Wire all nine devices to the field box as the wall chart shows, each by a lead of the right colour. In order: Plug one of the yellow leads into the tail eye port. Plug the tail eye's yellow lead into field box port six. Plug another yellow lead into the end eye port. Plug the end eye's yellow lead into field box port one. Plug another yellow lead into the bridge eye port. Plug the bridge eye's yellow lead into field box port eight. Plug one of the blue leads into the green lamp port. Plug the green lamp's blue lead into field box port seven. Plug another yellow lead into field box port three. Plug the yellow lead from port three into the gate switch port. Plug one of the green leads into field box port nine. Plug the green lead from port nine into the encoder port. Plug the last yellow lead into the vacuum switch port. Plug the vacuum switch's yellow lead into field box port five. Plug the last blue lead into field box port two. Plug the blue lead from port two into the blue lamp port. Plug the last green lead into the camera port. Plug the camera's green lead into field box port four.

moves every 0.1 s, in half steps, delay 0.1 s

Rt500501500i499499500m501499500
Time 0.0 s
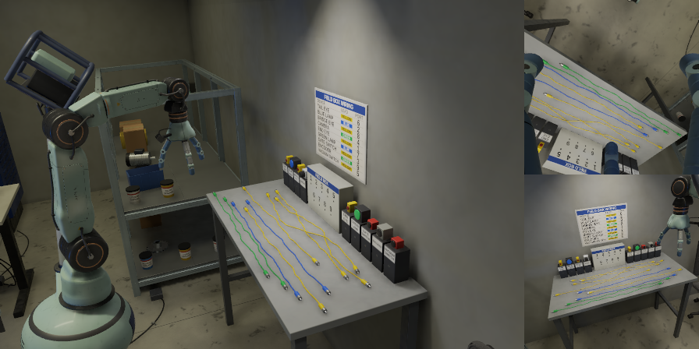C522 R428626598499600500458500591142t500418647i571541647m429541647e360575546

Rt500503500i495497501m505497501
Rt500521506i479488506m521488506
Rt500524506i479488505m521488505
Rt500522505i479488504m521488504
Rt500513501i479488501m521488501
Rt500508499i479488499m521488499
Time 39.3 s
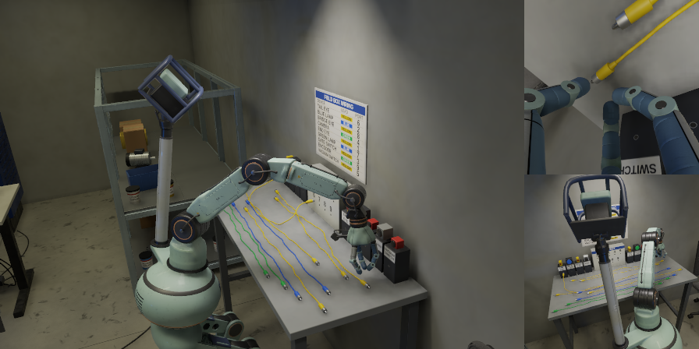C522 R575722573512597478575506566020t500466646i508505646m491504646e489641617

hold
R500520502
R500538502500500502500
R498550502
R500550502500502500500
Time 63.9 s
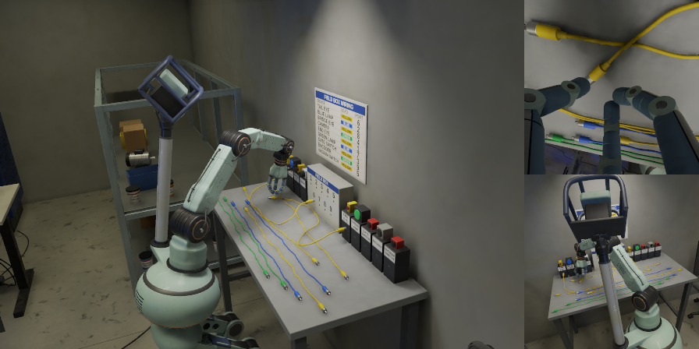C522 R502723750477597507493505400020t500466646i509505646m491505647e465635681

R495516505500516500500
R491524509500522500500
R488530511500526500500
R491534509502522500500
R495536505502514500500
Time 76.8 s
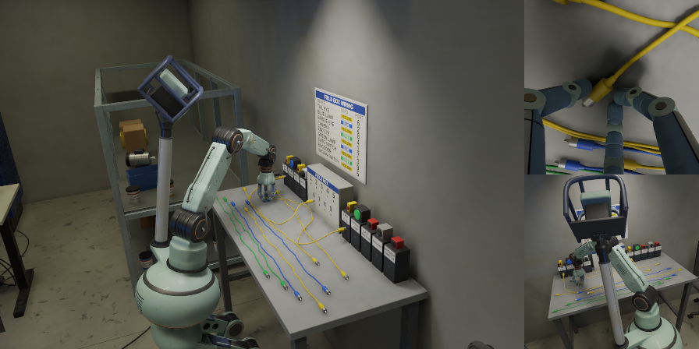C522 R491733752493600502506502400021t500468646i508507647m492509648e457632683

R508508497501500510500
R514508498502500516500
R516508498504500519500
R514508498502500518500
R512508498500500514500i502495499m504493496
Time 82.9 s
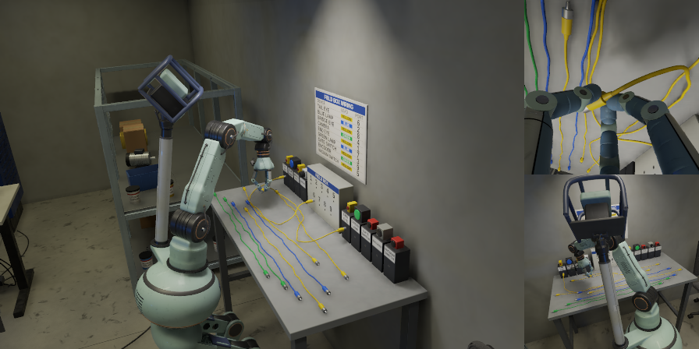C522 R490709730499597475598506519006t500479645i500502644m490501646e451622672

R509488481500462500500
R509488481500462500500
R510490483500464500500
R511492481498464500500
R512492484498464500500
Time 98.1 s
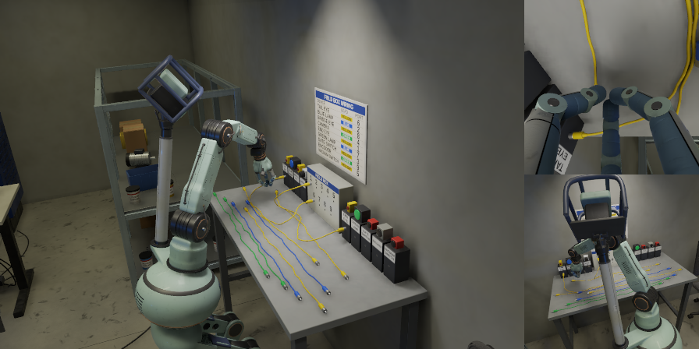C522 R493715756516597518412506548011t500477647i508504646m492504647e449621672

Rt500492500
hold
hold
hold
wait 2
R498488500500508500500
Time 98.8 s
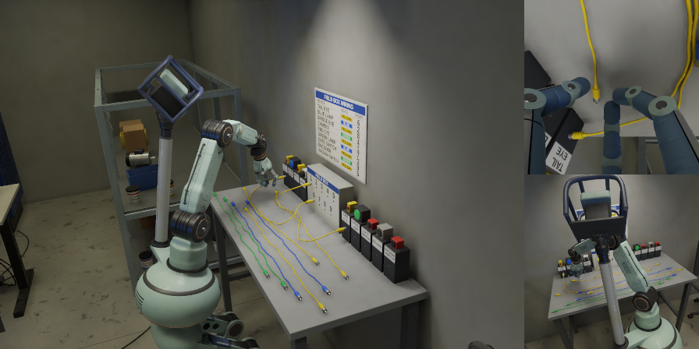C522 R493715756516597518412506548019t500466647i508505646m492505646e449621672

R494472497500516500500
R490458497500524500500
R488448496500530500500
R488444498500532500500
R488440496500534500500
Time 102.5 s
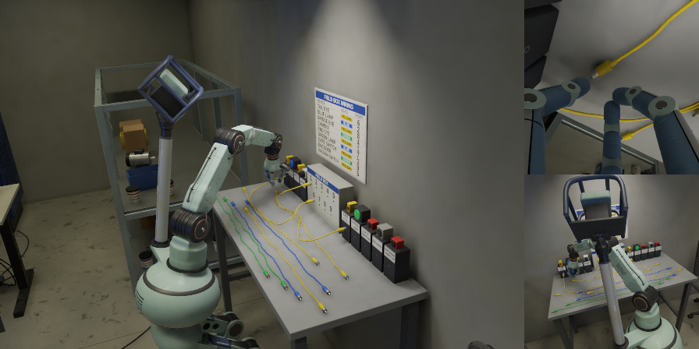C522 R501720769495597523410505457019t500466647i508505646m492505646e460635684

R507514507502482500500
R501508504502490500500
R500502500
hold
hold
R498506500500506500500
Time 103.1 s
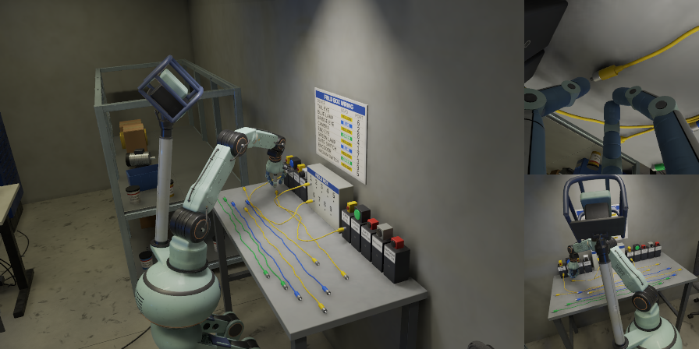C522 R502722770493597523414506449019t500466647i508505646m492505646e461637686

R498512500500514500500
R496518499500522500500
R494522499500526498500
R492524499500528498500
R494524499500528500500
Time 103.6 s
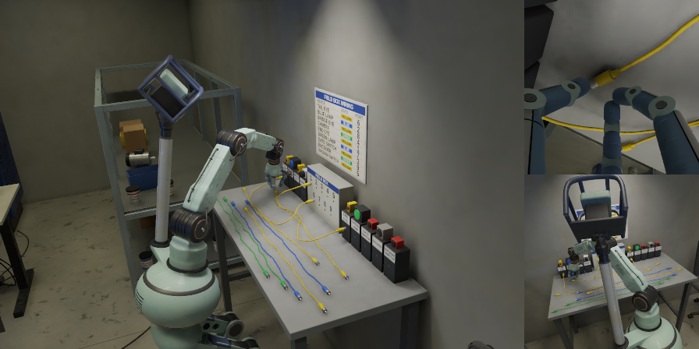C522 R501726770497597524407506465019t500466647i508505646m492505646e460635685

R496530499500522500500
R498532500500514500500
R498532498
R500528500
R500518500
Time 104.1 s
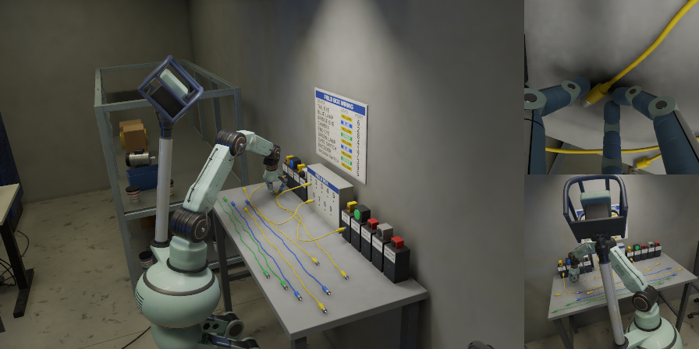C522 R500734770501597524402506479018t500466647i507504645m492505646e460637687

R500512500i505502504
R500512500498500500500i508505506m500500501
Ri509506506m500500502
Ri512507507
Rt500506500i499499502m505497500
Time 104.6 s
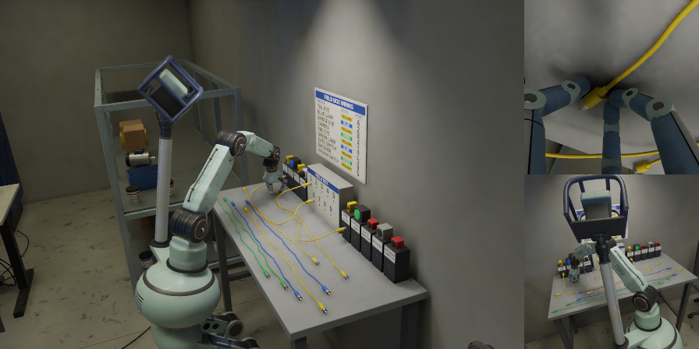C522 R500734770501597524402507479017t500466647i505503645m492505647e460636687

hold
Rt500506500i498499501
Rt500506500
Rt500506500
Rt500506500
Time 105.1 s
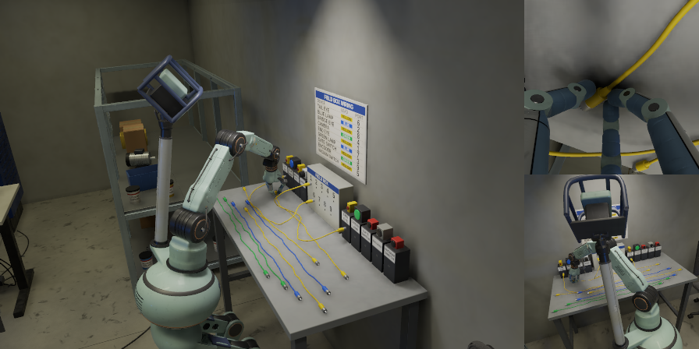C522 R500734770501597524402506479010t500474647i504501646m492504648e460636687

Rt500511495i486493491m518491489
Rt500522488i473485476m531483474
Rt500530481i465480462m539478459
Rt500530482i465480463m539479461
Ri465481464
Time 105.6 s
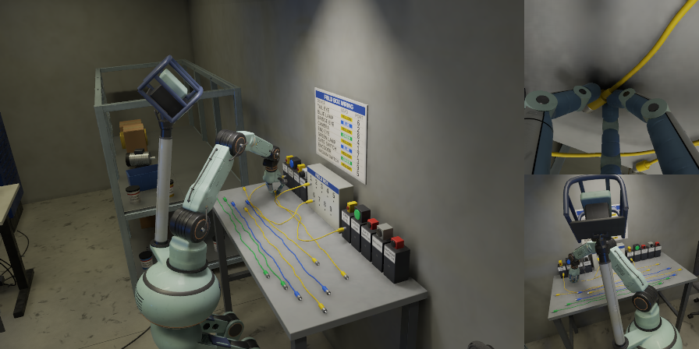C522 R500734770501597524402506479004t500479645i503501645m493502646e460636687

R502508500m538480462
R502490500t500528483
R500466498
R495446495500502500500t500526485i467482468m536481466
R489442490500506500500t500521489i473485476m531484474
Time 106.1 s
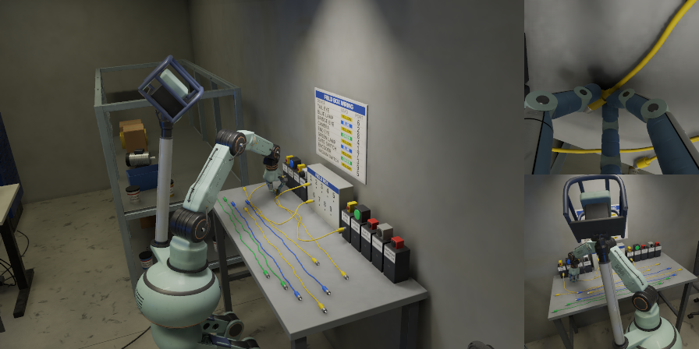C522 R500729770501597524402506479004t500479645i503501645m493502647e459634685

R487456488500516500500t500520490i473486478m530484476
R486468484500528500500
R485476480500536500500i473485477
R481478477500538500500t500521489i471484475m532483473
R479480475500538500500t500524487i469483470m535482468
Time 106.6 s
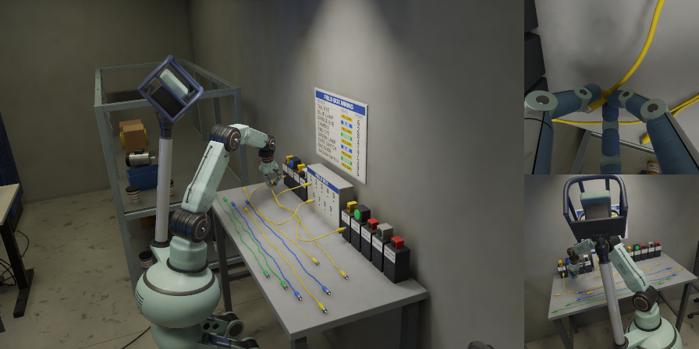C522 R497719765507597523400506502005t500479645i503501646m493502647e453627678

R479480475500538502500t500527484i466481465m537480463
R483482475500536502500t500528483i465481463m538480461
R485486478498536500500
R491492481498538500500
R500496484500538500500t500525486i468482468m536481466
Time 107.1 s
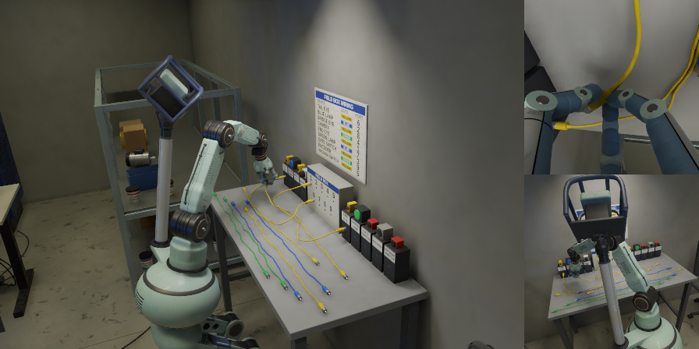C522 R492715759514597520407507536004t500479645i503501646m494502647e449621673

R508502487500538500500t500520490i472485476m531484474
R514508488500538500500i473485477m530484475
R521514493500538500500t500520490
R527518494500538500500
R531520496500538500500
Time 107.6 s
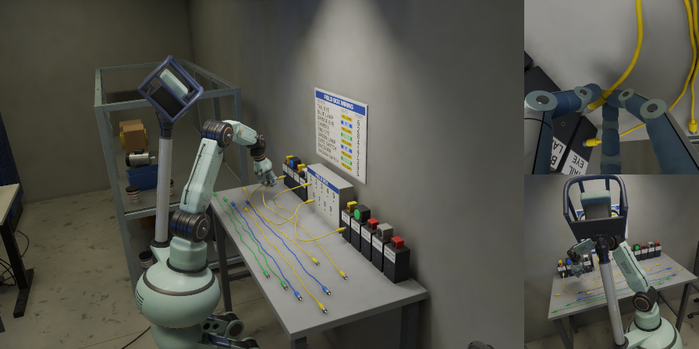C522 R496717755520597513426506567005t500479645i503501646m493502647e449623674

R533520498500536500500
R546526504500528500500
R557530512500518500500
R557528514500510500500
R547520512
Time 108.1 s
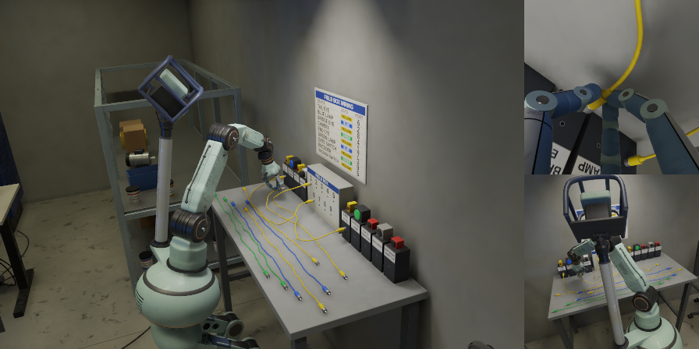C522 R508723756523597508445506584005t500479645i503501646m493502647e456630682

R527510508
hold
R500500502
hold
hold
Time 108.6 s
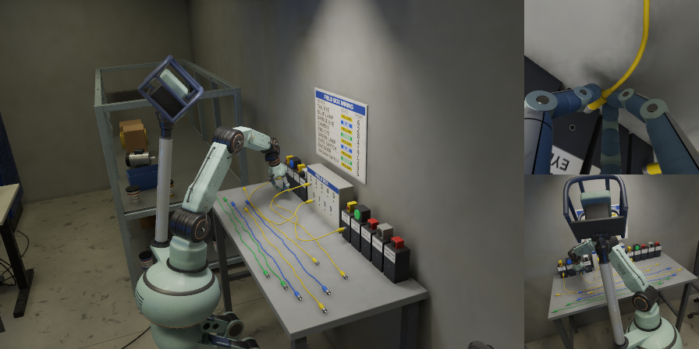C522 R513725758523597508446506584005t500479645i503501646m493502647e458632683

hold
R507490505500498500500
R515480512
R518484513
R519490509
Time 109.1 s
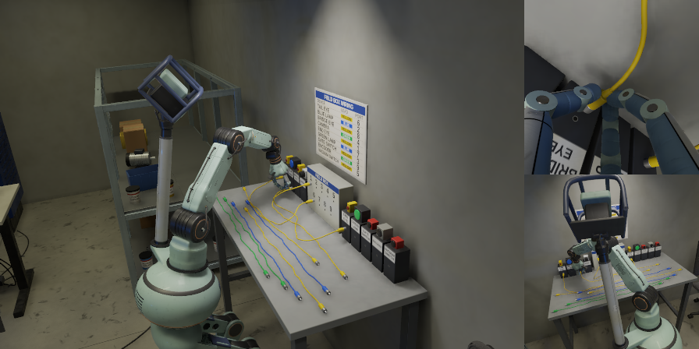C522 R515723760523597508445506583005t500479645i503501646m493502647e459634684

hold
R504498501
hold
hold
R504502503
R508502503
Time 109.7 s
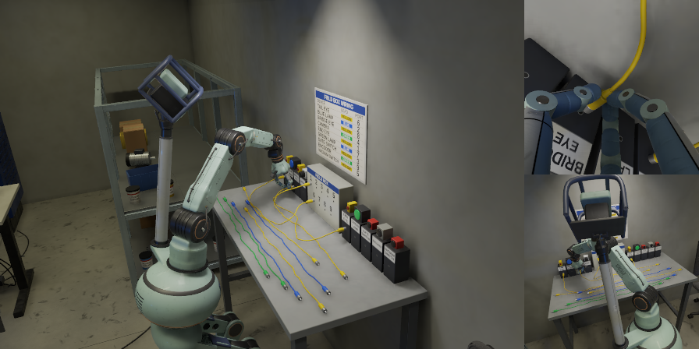C522 R517722761523597508445506583005t500479645i503501646m493502647e459635685

R510502503
R512500504
R511498506
R513498506t500521489i471484474m532483473
R517500506t500524487i468483470m535482468
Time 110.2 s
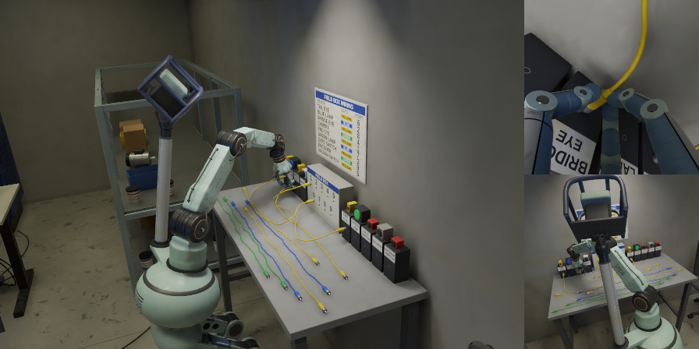C522 R519722761523597508445506583005t500479645i503501646m494502647e461637686

R521500507t500527484i466481465m537480463
Rt500528483i464480462m538479461
R511502506502498500500
R510502503
hold
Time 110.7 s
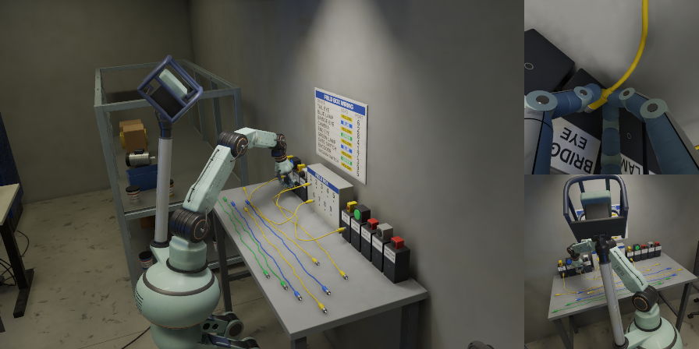C522 R521722762522597508445506583004t500480645i504501646m494502647e462638687

hold
R504502503
R498502500
R498502500
hold
Rt500525486i467482467m535481465
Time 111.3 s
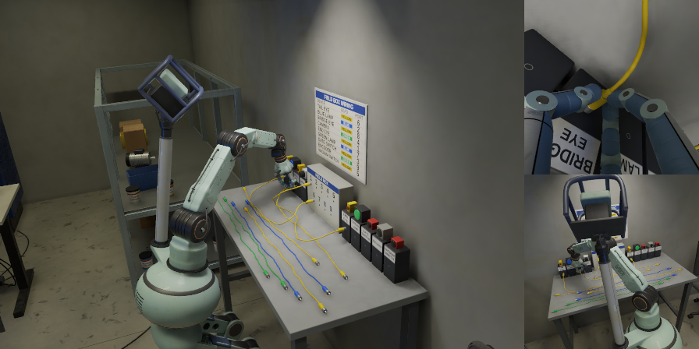C522 R521722762522597508445506583004t500479645i503501646m494502647e461637686

Rt500520490i472485475m531484474
Rt500502498i488494491m514493490
Rt500484499i505504500m498503499
Rt500486497m498503499
Rt500486497i504504501
Rt500495501
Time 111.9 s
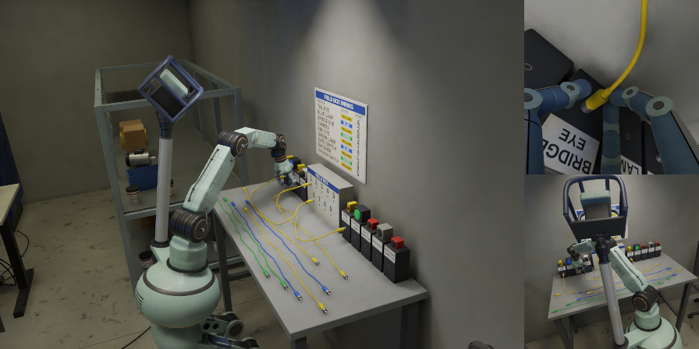C522 R520722762522597508445506583019t500465642i508504646m492505646e461637686

Rt500500503
Rt500503503
Rt500503502
hold
Rt500501501
hold
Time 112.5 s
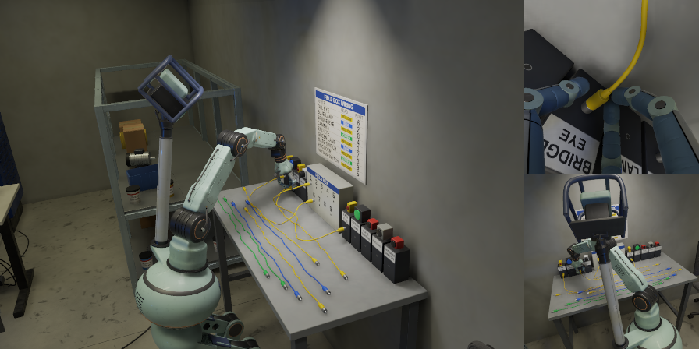C522 R520722762522597508445506583019t500466647i508504646m492505646e461637686

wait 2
R494480497
R487458492500502500500
R477442475500508500500
R472434456500516500500
R468430441500524500500
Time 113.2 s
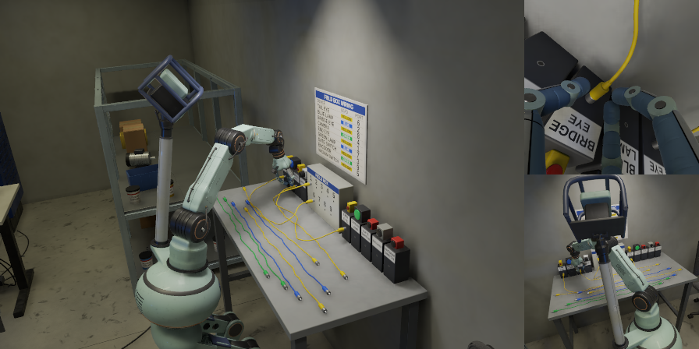C522 R517713758523597508448505585019t500466647i508504646m492505646e457630680

R469430429498526500500
R479442416498528502500
R495458404500530502500
R514480397500530502500
R526498397498528502500
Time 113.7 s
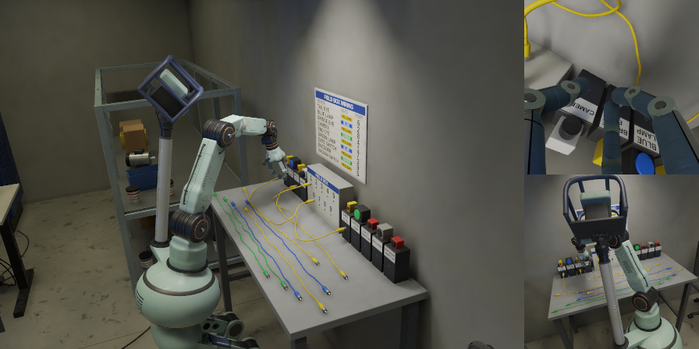C522 R512698736524597502472505596019t500466647i508504646m492505646e449617663

R532508397498528500500
R534510398498526500500
R534510396498526500500
R536510396498526500500
R536510398498526500500
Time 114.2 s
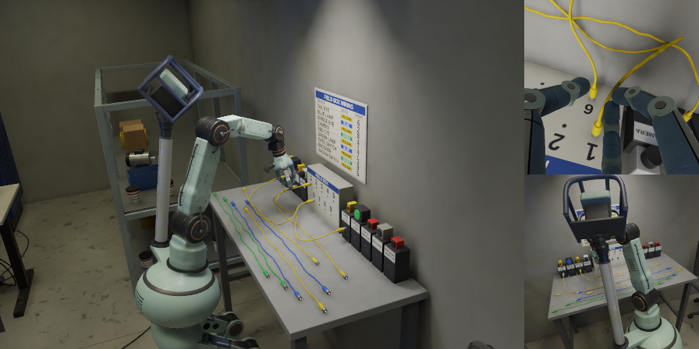C522 R521700707524597496496505600019t500466647i508504646m492505646e446613652

R534510398498526500500
R534510398498526500500
R534510398498526500500
R534510396498526500500
R536508398498526500500
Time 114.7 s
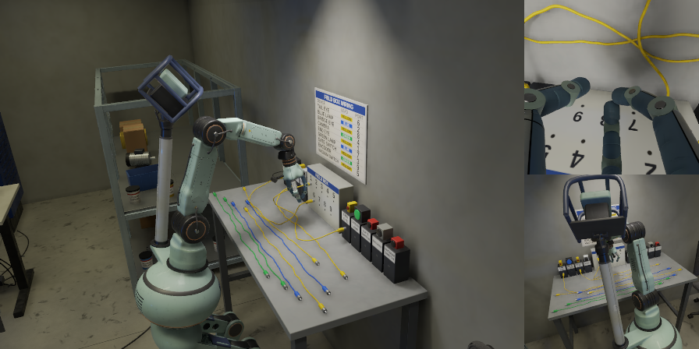C522 R530703679521597490521505598019t500466647i508504646m492505646e445611646

R536510398498526500500
R534510398498526500500
R534510398498526500500
R536510398498526498500
R536512398498526498500
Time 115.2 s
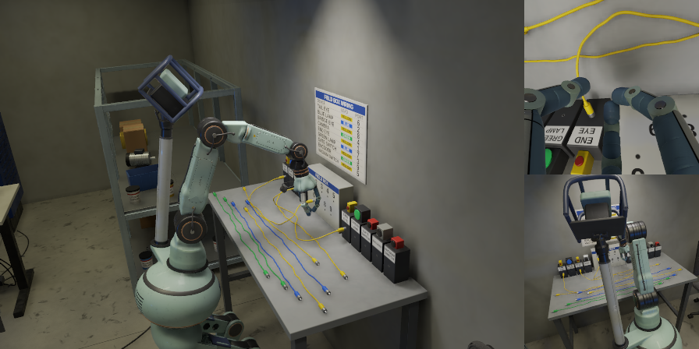C522 R539705651518597485544506590019t500466647i508504646m492505646e449613644

R534510398498524500500
R536510398498526500500
R536510398498526500500
R536512396498526500500
R534514398498526498500
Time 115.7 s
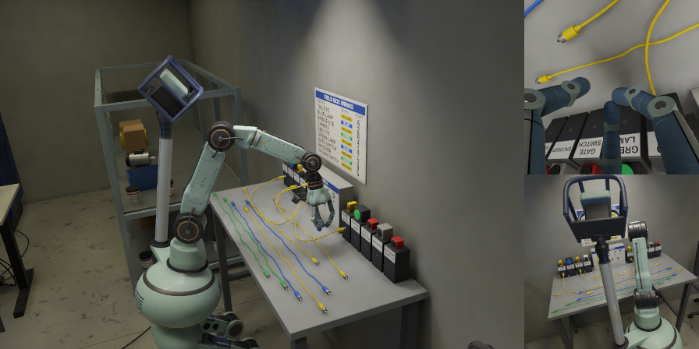C522 R549708623514597481564506576019t500466647i508504646m492505646e460617639

R534522400498526498500
R533530404498526500500
R533540410498526500500
R529546417498524500500
R521542434500518498500
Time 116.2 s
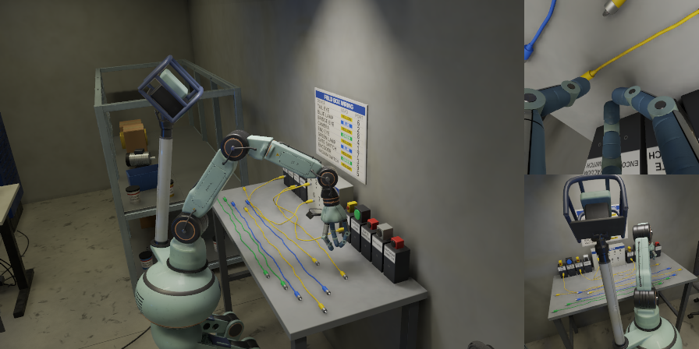C522 R557716596509597478581506558019t500466647i508504646m492505646e475626630

R514530457500512498500
R507516481
R503504494498502500500
hold
hold
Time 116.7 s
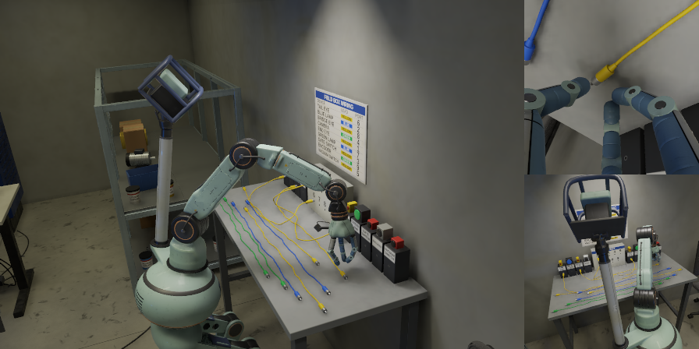C522 R560722588507597477585506552019t500466647i508504646m492505646e478629627

R500520500500502500500
R502540500
R502550500500502498500
R500548500
R500540500
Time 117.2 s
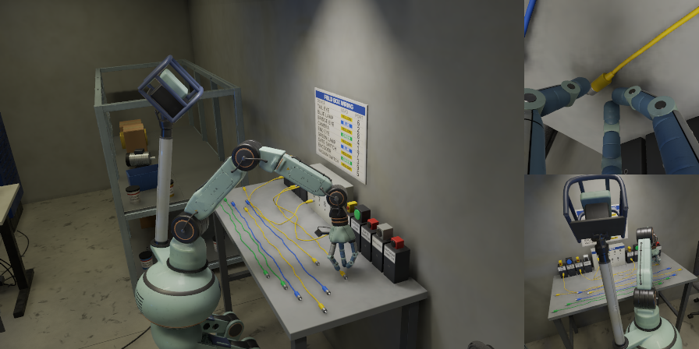C522 R560730588507597477586505550019t500466647i508504646m492505646e481631626

R500532500
R500518500
Ri505504503
R500512500500502502500i508506505
Rt500501500i511507506
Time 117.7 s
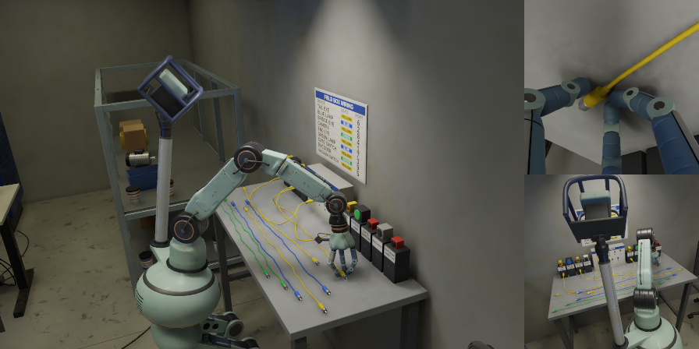C522 R560734588508597477586505550017t500466646i505503644m491505646e482633626

Ri512509507m501500501
Rt500505500i499500502m504498500
hold
Rt500505500m505497500
Rt500505500i499500501
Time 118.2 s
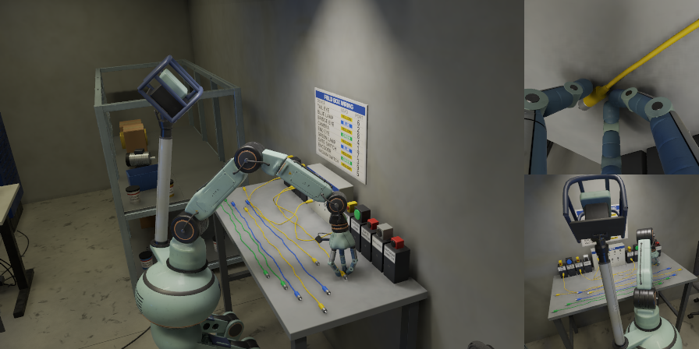C522 R560734589508597476587505550013t500470646i504501645m492504647e482633626

Rt500505500i499501501
R496514497t500501500i500502501m503499499
Rt500511495i486493490m518491488
Rt500523488i473486476m531483473
Rt500530483i466482465m538479461
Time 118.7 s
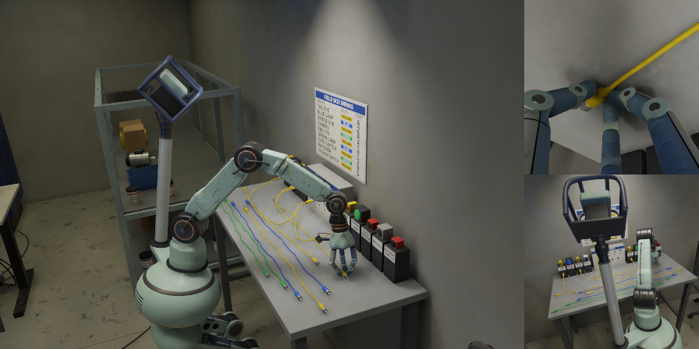C522 R561734588508597476587505550007t500476646i504501645m493502647e482633626

Rm537481463
hold
R496508499m537481464
R496490499
R498470502
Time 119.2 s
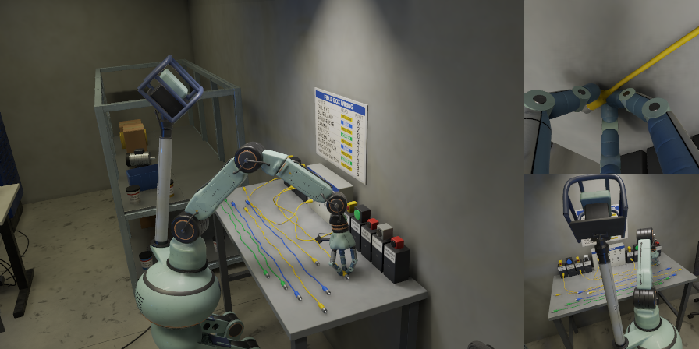C522 R560734588507597476587505550005t500478644i503500644m494501646e482632626

R499448506500498500500t500524487i469484470m535482467
R494440513500496500500t500519491i474487478m529486476
R484448528500486500500t500511495i473491479m530490476
R474460545500474500500t500514493i470489475m533488472
R466462556500468500500t500494505i498505503m505504501
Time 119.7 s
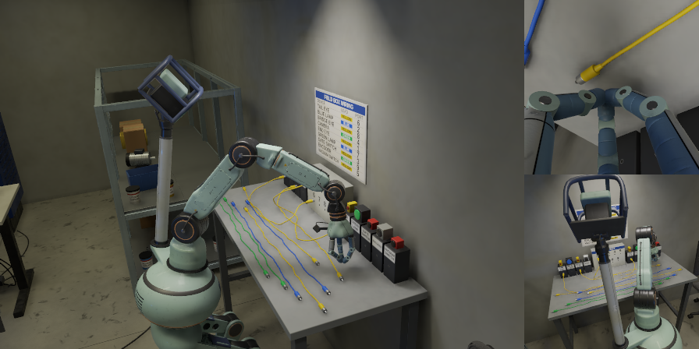C522 R558721593509597477582505556002t500486642i504496643m494496645e474625630

R461464563500466502500t500495505i500506503m502506502
R461466565500464502500t500497504
R471476547500474502500t500502501i498504500
R487490520t500505500
R497500504502498500500t500505500
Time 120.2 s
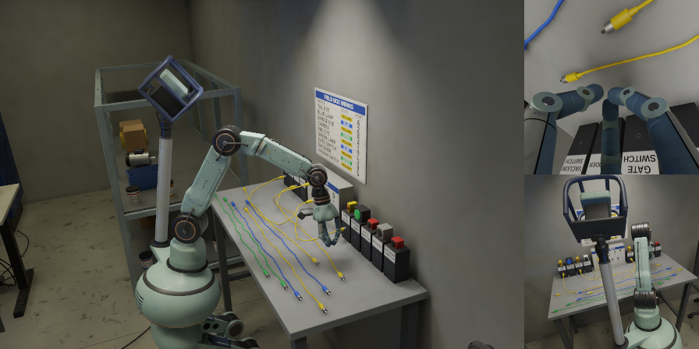C522 R549713607515597480564506577004t500483646i506501647m493503648e462617636

Rt500505500
R500500498t500505500
Rt500505500
R500500500t500505500
Rt500506500
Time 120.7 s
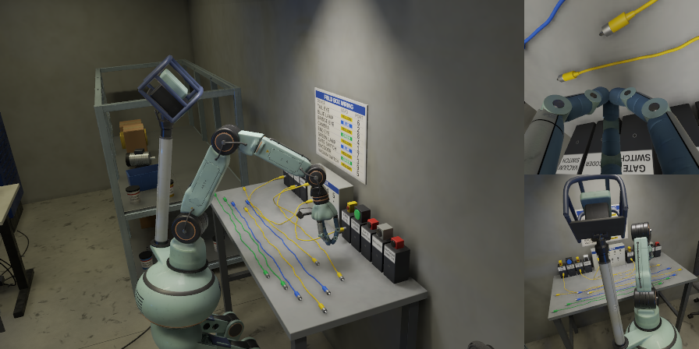C522 R549713607515597481564505577000t500490647i506502647m493503649e462617636

Rt500504498i495498497m507497496
Rt500504497i493496496m508495495
Rt500504497
R500502498
R506504489500506500500
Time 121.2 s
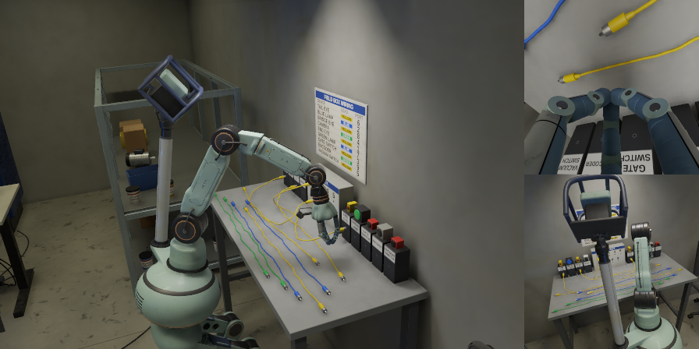C522 R549713607515597481564505577000t500491647i506503647m493503648e462617636

R511508477500514500500
R515514466500522500500i494497497
R518520456500528500500m507496496
R523520451500530500500
R523520449500530500500
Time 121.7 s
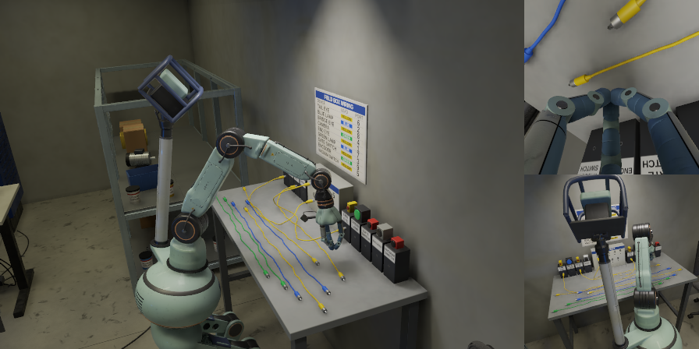C522 R553717599511597478577505564000t500491647i506503647m493503648e470622632

R521520452500530500500m506496496
R518518456500528500500i495497497
R515514466498520500500t500504498
R511510475498514500500
R506504489500508500500
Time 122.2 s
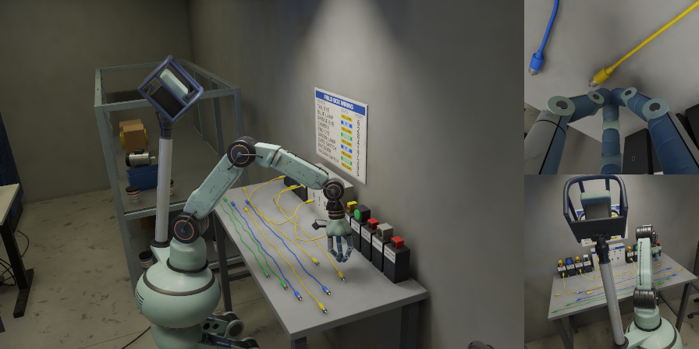C522 R558721587505597476590506544000t500491647i506503647m493503648e478628627

R503500496
hold
hold
Rt500489500i504502499m497502499
Rt500487498
Rt500486499
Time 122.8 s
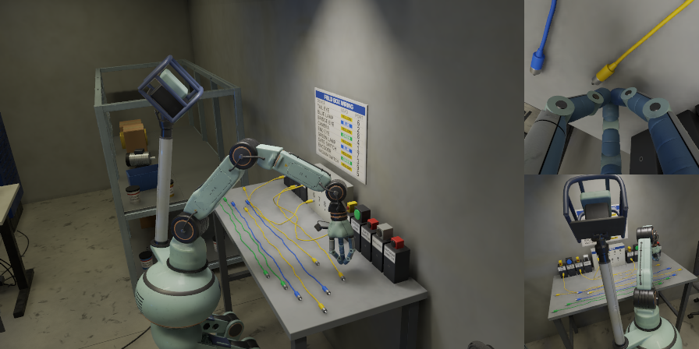C522 R558721586505597476591506542004t500487646i507503646m492503647e478629626

Rt500482500
Rm500501500
Rt500491501i500501500
Ri499501500m501500500
hold
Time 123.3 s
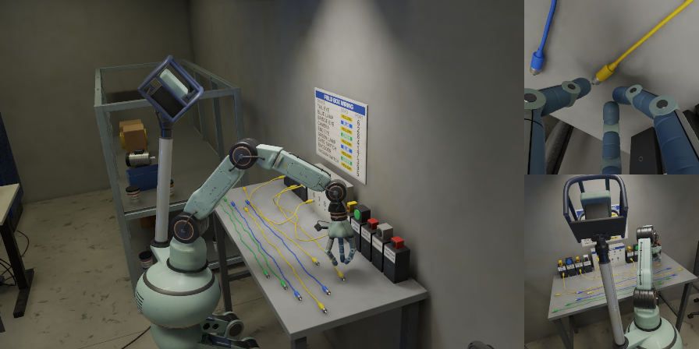C522 R558721586505597476591506542021t500466647i509505646m491505647e478629626

hold
R500520500
R500540498
R500552498
R502550500
R500542500
